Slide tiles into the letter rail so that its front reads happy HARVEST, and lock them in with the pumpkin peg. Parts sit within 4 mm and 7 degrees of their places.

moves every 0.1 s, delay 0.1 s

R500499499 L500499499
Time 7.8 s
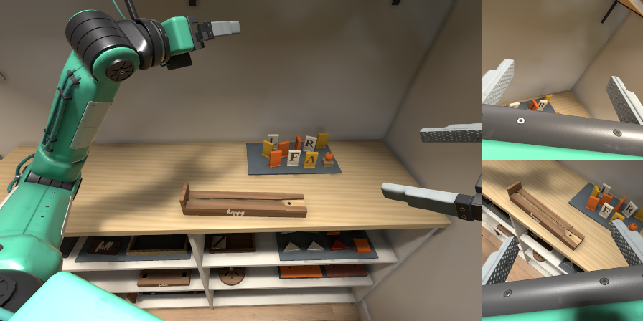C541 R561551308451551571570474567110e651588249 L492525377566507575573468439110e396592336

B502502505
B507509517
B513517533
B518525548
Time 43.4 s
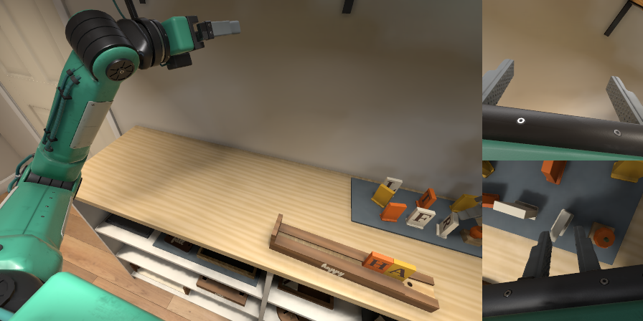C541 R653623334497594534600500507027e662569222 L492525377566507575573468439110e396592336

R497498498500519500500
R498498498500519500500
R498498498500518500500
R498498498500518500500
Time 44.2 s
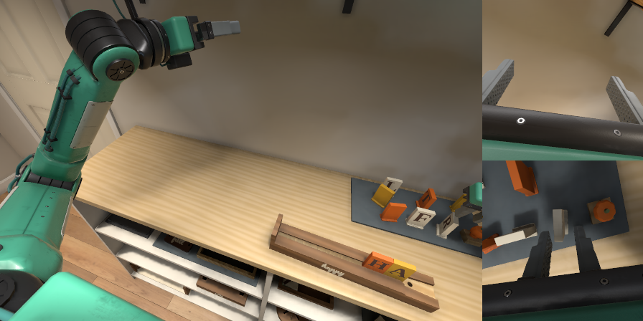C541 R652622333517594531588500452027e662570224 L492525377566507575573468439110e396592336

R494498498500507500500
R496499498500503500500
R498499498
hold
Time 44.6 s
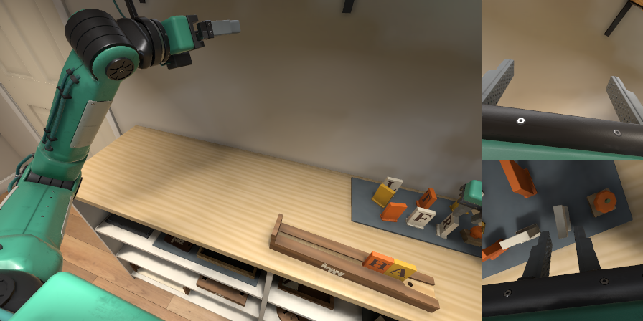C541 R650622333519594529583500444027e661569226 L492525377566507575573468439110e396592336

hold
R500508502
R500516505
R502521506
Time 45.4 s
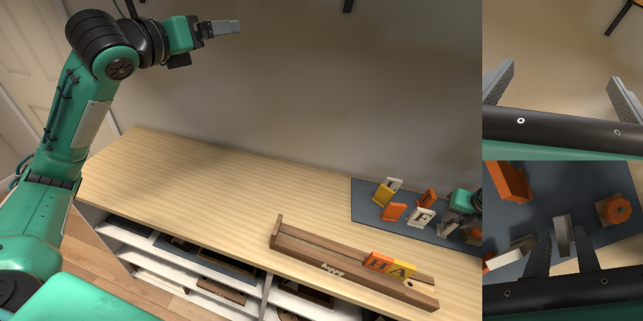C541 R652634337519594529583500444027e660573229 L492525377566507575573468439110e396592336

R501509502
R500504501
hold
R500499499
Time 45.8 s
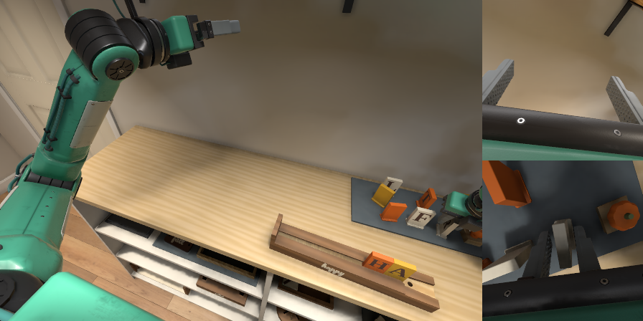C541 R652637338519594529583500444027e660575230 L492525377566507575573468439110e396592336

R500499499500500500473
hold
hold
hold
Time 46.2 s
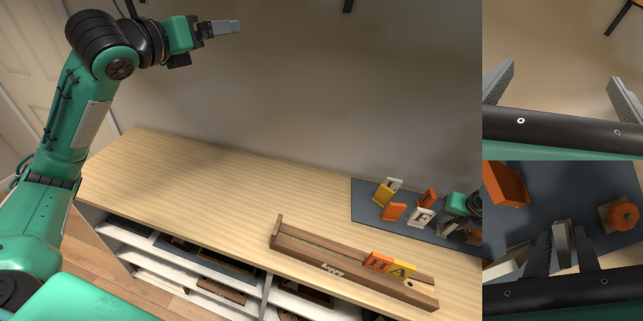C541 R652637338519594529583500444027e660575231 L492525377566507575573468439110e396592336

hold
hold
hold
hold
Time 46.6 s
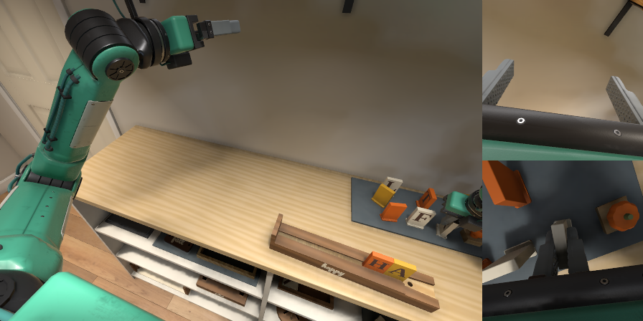C541 R652637338519594529583500444011e660575231 L492525377566507575573468439110e396592336

hold
hold
R499489499
R499477499
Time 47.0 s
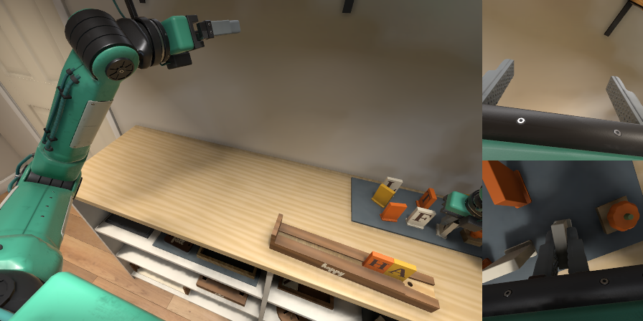C541 R652637338519594529583500444011e660575231 L492525377566507575573468439110e396592336

R499464498
R496456496500499500500e502484499
R488459487500495500500e503484492
R480469477500491500500e504488483
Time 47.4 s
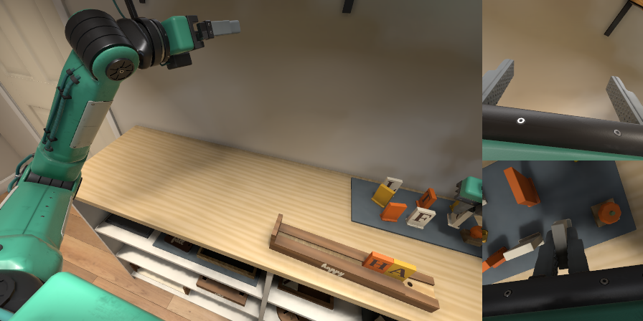C541 R651621336519594530584500446011e661570229 L492525377566507575573468439110e396592336

R480481475500487500500
R483491479499483500500
R484496482499482501500
R484497483500482501500
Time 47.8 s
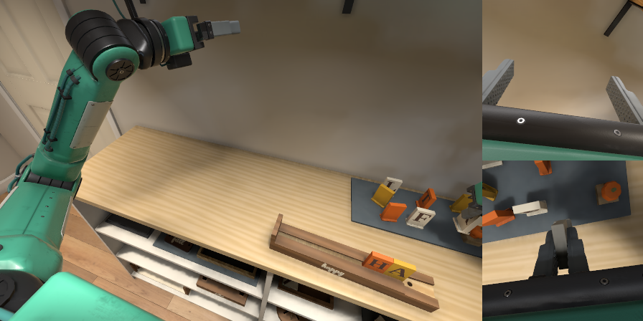C541 R643614327513594533594499465011e662566221 L492525377566507575573468439110e396592336

R484496483500482500500
R483496482500482500500
R483498482500482501500
R484499482499482501500
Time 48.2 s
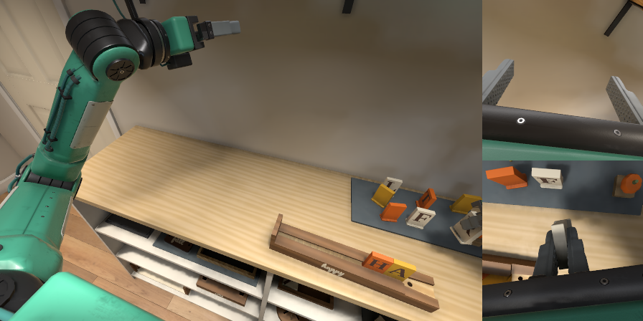C541 R636613320503594535600500492011e663565213 L492525377566507575572468439110e396592336

R485499482499482500500
R484498482500482500500
R484498482500482501500
R484499481500482501500
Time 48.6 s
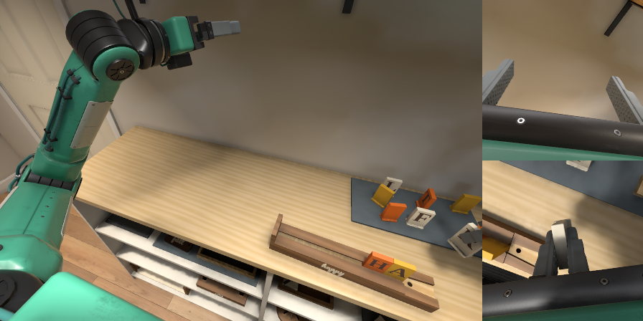C541 R629613312493594534598500520011e663565206 L492525377566507575573468439110e396592336

R484500481500482500500
R484500482500482500500
R484500482500482501500
R484500481500482501500
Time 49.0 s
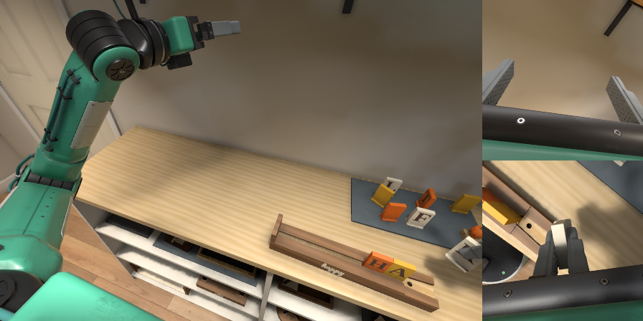C541 R622613304484594531589500546011e663565200 L492525377566507575573468439110e396592336

R484501481499482500500
R485502481499482500500
R485502481500482500500
R485503481500482500500
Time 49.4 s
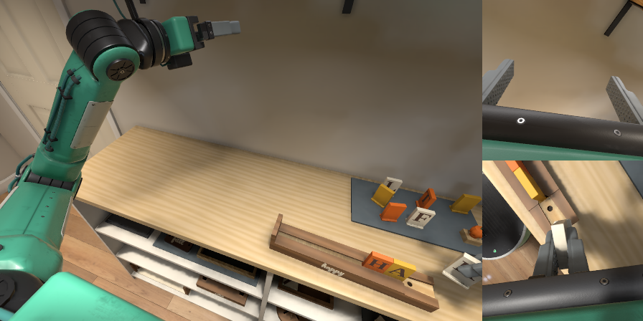C541 R615614296476594525572500569011e662564196 L492525377566507575573468439110e396592336

R485504481500482501500
R485506481500482501500
R483512479499483500500
R483518479499486500500
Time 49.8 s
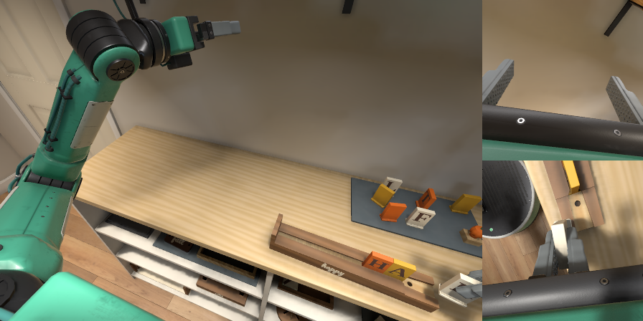C541 R608617288470594517550500586011e662564193 L492525377566507575573468439110e396592336

R489520486500492500500
R495517493
R498510497
R499503499500500500500
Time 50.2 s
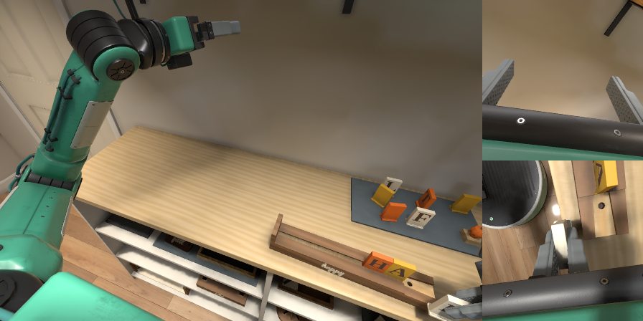C541 R604625283469594514541500591011e661565191 L492525377566507575573468439110e396592336

hold
hold
R504499507e502498508
R509500516
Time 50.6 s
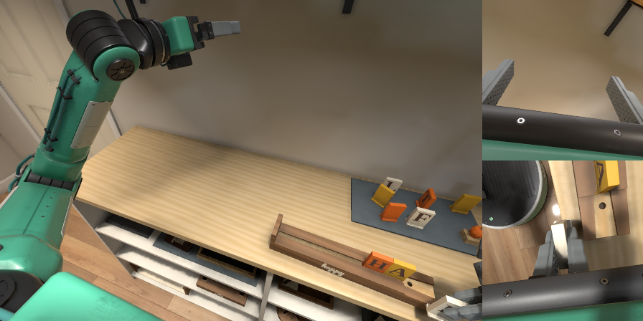C541 R605625283469594514541501591011e661566192 L492525377566507575573468439110e396592336

R512501521501499500500
R512503522
R511503519
R508504514
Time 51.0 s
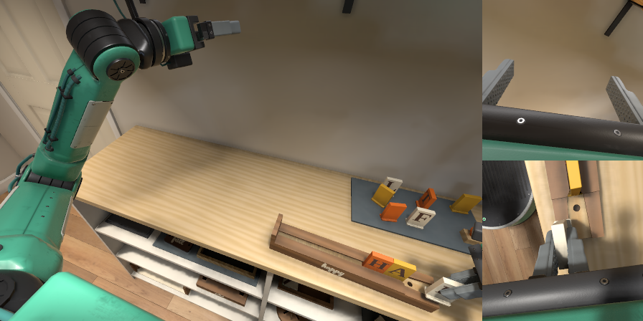C541 R610626293468594514540500592011e662566198 L492525377566507575573468439110e396592336

R504506509
R501508505
R499509503
R498509501
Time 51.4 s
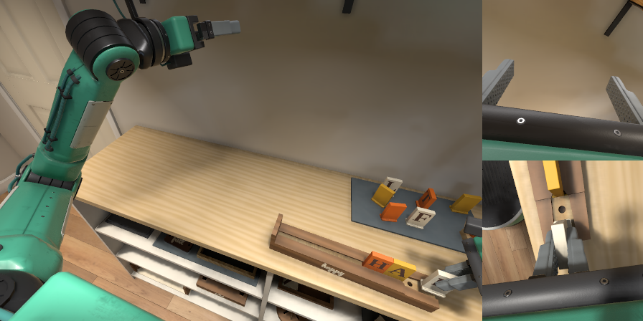C541 R612630297468594514540500591011e663568202 L492525377566507575573468439110e396592336

R495507501
R492505502
R490502503
R489500504
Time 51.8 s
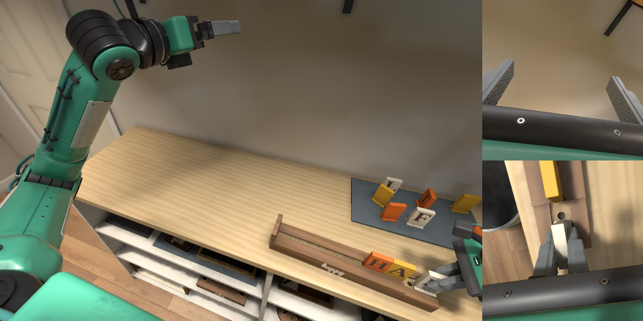C541 R610633298469594514540500591011e663569204 L492525377566507575573468439110e396592336

R488499504
R487499504
R486499505
R485499506
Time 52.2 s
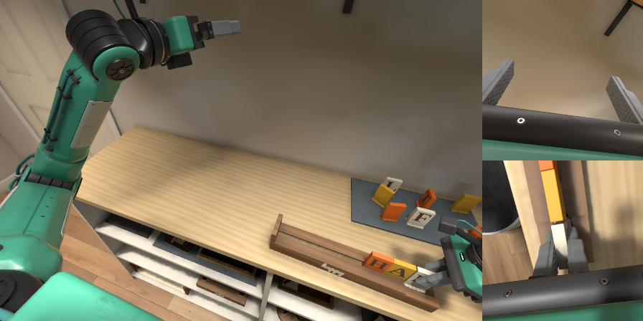C541 R604633300469594514541500591011e663571209 L492525377566507575573468439110e396592336

R484499506
R484499506
R487499504
R489499503
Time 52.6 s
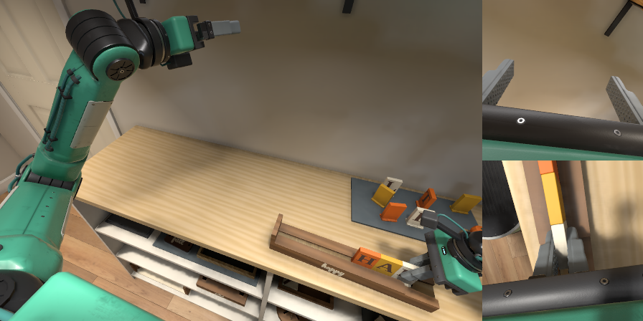C541 R598633303469594514540500591011e662572215 L492525377566507575573468439110e396592336

R491499503
R493499502
hold
hold
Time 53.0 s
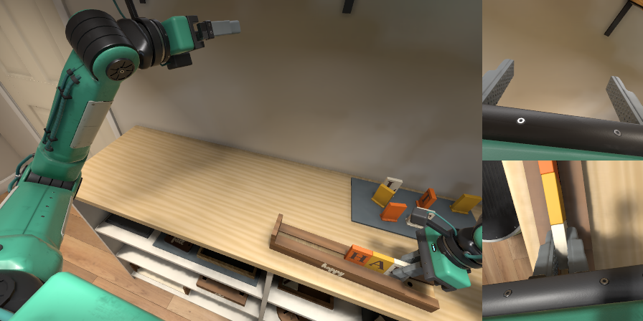C541 R594633304468594514540500591011e662573218 L492525377566507575573468439110e396592336

hold
hold
hold
R500500499
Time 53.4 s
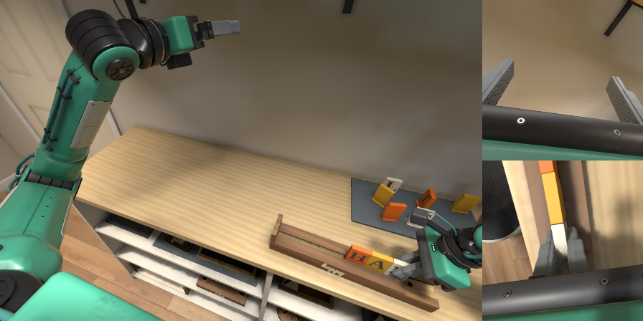C541 R594633304468594514540500591011e662573218 L492525377566507575573468439110e396592336

hold
hold
R500500499500500500516
hold
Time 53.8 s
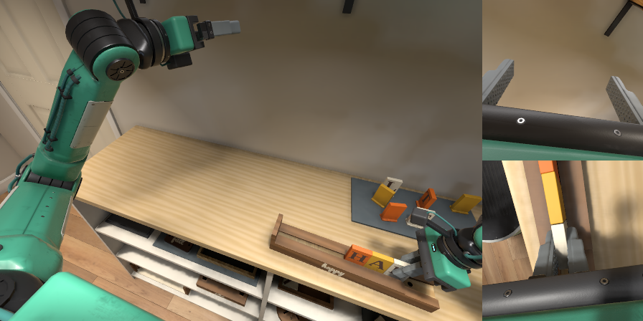C541 R595633304468594514540500591014e662573218 L492525377566507575573468439110e396592336

hold
hold
R500494499e501494501
R502485498
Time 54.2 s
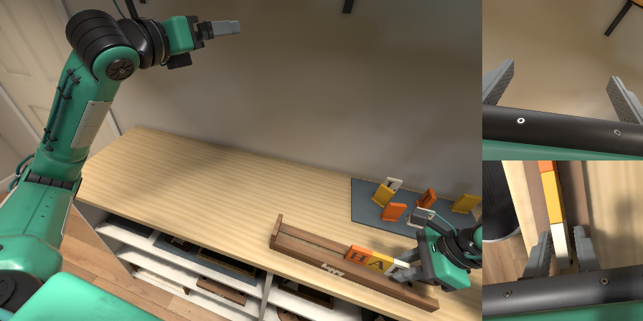C541 R595633304468594514540500591027e662574218 L492525377566507575573468439110e396592336

R507475499
R514467502
R525469508501500500504
R536479516501499499500
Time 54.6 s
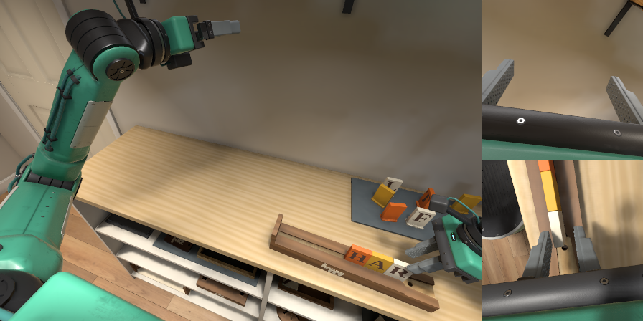C541 R600622305469594515540499591027e663569216 L492525377566507575573468439110e396592336

R543488521502498498505
R545493523503497498500
R545495523503497498504
R544497523503498497500
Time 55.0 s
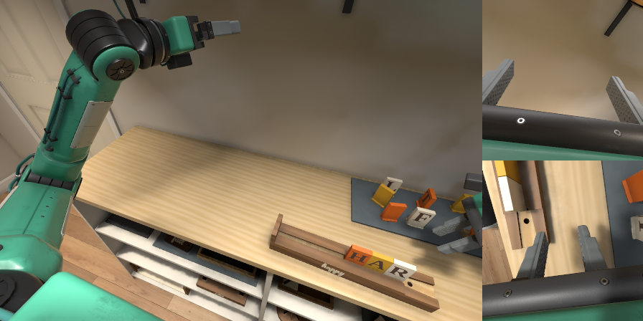C541 R619617315470594517537496593040e663567216 L492525377566507575573468439110e396592336

R544498523503498497505
R545499524504497497500e499497513
R545499524504497497505e498499517
R545499524504498497500e497502520
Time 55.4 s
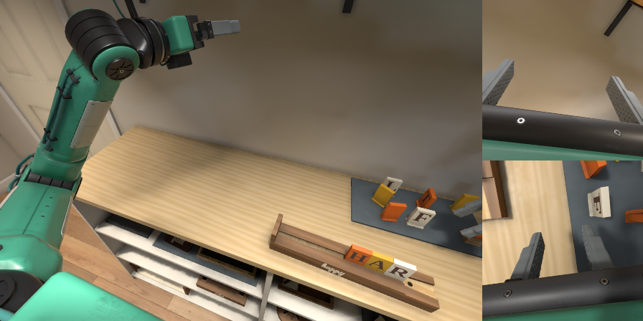C541 R639616325473594520533490594050e662567220 L492525377566507575573468439110e396592336

R544500524503498497500e496503522
R544500524503498497500e496501525
R544502524504498497500
R544501525504498497500
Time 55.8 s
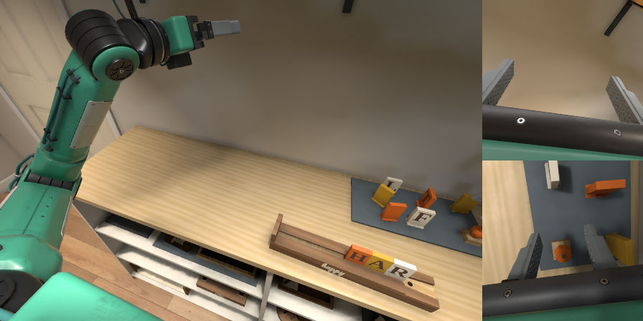C541 R659615336475594523529484594050e661567229 L492524377566507575573468439110e396591336

R542502525504498498503
R538506524503498498500
R529509520
R516511514
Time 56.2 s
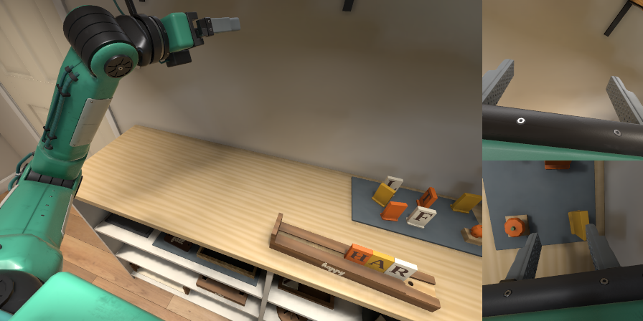C541 R677618346476593527526480594053e657568242 L492524377566507575573468439110e396591336

R506509507
R501504502
hold
hold
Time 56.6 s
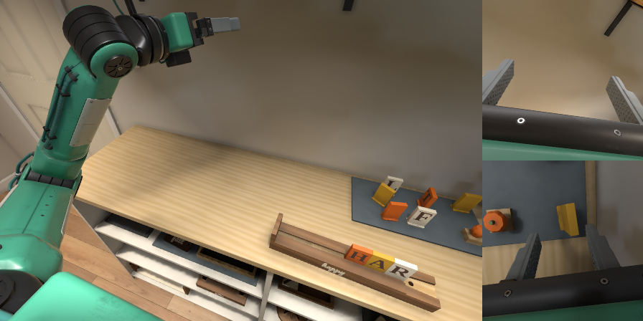C541 R680621349476593527526480594053e655569249 L492524377566507575573468439110e396591336

hold
hold
hold
R498498499
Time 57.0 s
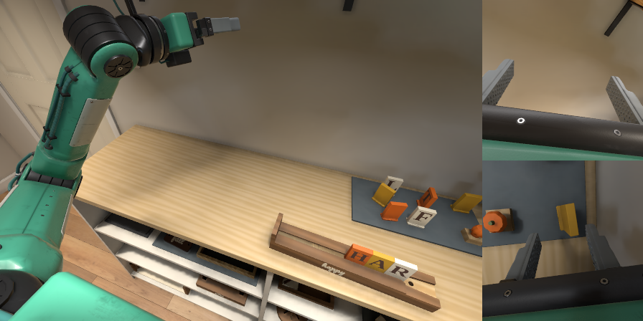C541 R680621349477593527526479594053e655569249 L492524377566507575573468439110e396591336

hold
hold
hold
R498508501
